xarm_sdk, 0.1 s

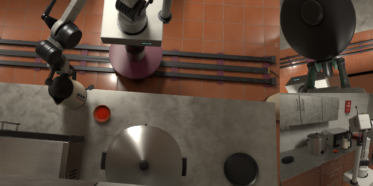R 465 -283 230, 10 0 -99, -7 -100 -1, 4. Base. Camera 758 106 1378, -19 -2 -98, -7 100 -1
arm.set_servo_cartesian([464.7, -282.7, 229.9, -179.7, -5.8, -4.2])
arm.set_gripper_position(24)
base.move(0.0, 0.0, 0.0)

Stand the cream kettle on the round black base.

arm.set_servo_cartesian([464.3, -281.6, 234.6, -179.8, -7.3, -4.2])
arm.set_gripper_position(0)
base.move(1.1, 33.3, 0.0)
